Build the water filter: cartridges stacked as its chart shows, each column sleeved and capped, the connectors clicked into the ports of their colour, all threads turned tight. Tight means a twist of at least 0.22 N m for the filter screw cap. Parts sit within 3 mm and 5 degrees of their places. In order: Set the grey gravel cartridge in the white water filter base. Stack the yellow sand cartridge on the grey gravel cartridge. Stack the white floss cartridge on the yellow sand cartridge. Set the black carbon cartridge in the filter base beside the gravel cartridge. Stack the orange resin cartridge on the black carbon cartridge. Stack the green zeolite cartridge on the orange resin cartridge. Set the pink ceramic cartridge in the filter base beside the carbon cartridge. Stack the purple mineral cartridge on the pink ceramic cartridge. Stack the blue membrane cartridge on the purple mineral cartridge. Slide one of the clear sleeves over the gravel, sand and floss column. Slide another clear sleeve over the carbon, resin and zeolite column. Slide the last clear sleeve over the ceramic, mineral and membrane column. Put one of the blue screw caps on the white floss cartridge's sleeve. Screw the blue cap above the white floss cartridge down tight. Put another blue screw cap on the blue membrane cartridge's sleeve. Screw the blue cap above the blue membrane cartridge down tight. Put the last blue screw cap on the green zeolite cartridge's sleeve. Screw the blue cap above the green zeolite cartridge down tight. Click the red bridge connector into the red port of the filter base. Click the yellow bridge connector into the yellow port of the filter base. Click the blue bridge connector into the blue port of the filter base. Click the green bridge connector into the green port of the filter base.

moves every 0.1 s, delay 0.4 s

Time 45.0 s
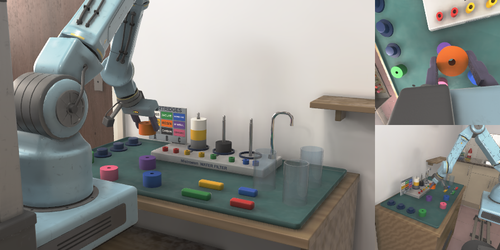C513 R468581597526587542586500448049e472471531

R549485512e526508488
R549486512500500499500e529512488
R550487512
R547488514
R542491516
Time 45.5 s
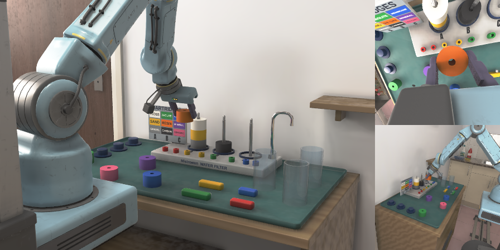C513 R495574603525587542585500448049e482471524

R529497518
R517503518
R507505512
R502505505
R500504501
